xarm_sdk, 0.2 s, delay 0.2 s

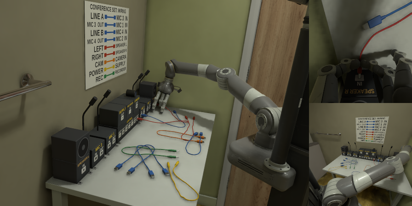R 843 -28 27, 12 11 -99, -56 83 3, 0, tips 0 -13 159, 30 95 176, 0 8 162, -30 94 176. Camera -430 1059 574, 74 -60 -30, -61 -79 7
arm.set_servo_cartesian([842.6, -27.6, 26.8, 178.5, 9.6, -146.1])
arm.set_gripper_position(0)
arm.move_thumb(0.0, -13.0, 159.4)
arm.move_index(30.3, 94.8, 176.3)
arm.move_middle(0.0, 7.9, 162.0)
arm.move_ring(-30.3, 94.0, 176.1)

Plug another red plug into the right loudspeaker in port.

arm.set_servo_cartesian([844.0, -25.1, 36.3, 178.5, 19.8, -145.8])
arm.move_thumb(0.0, -4.5, 153.9)
arm.move_index(30.3, 93.9, 176.2)
arm.move_middle(0.0, -6.7, 152.9)
arm.move_ring(-30.3, 94.1, 176.1)
